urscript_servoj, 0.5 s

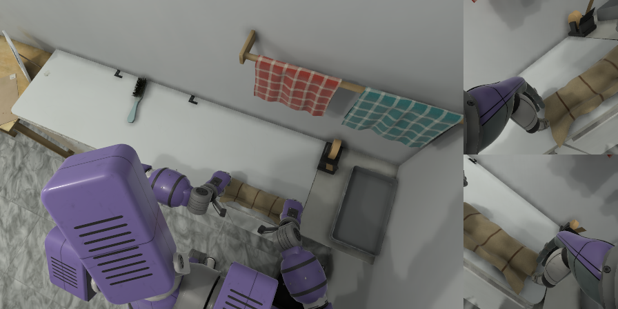R joints 9 51 -24 131 12 -65 48, 365 -219 848, 3 0 -100, 100 4 3, 22, tips 15 28 124, 21 65 126, 4 66 126, -12 66 121. L joints 67 34 -93 124 8 -87 90, 369 35 848, 3 0 -100, -100 6 -3, 23, tips 15 -28 125, 21 -66 125, 4 -66 125, -13 -66 122. Torso joints 485. Base. Camera 144 -190 1965, 30 21 -93, 39 -92 -8
servoj([0.1640, 0.8907, -0.4181, 2.2777, 0.2097, -1.1327, 0.8296]) # right
rq_move(195) # right
set_thumb([0.015, 0.028, 0.124]) # right
set_index([0.021, 0.065, 0.126]) # right
set_middle([0.004, 0.066, 0.126]) # right
set_ring([-0.012, 0.066, 0.121]) # right
servoj([1.1667, 0.5963, -1.6230, 2.1646, 0.1333, -1.5246, 1.5641]) # left
rq_move(194) # left
set_thumb([0.015, -0.028, 0.125]) # left
set_index([0.021, -0.066, 0.125]) # left
set_middle([0.004, -0.066, 0.125]) # left
set_ring([-0.013, -0.066, 0.122]) # left
set_torso([0.485])
set_base([0.000, 0.000, 0.0000])

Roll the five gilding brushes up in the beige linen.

servoj([0.1905, 0.8278, -0.4651, 2.2316, 0.1576, -1.1730, 0.8605]) # right
set_middle([0.004, 0.065, 0.125]) # right
servoj([1.1332, 0.5482, -1.6168, 2.0958, 0.1283, -1.5409, 1.5962]) # left
rq_move(195) # left
set_index([0.021, -0.066, 0.126]) # left
set_middle([0.004, -0.065, 0.125]) # left
set_ring([-0.013, -0.067, 0.122]) # left
set_base([0.000, 0.000, -0.0001])
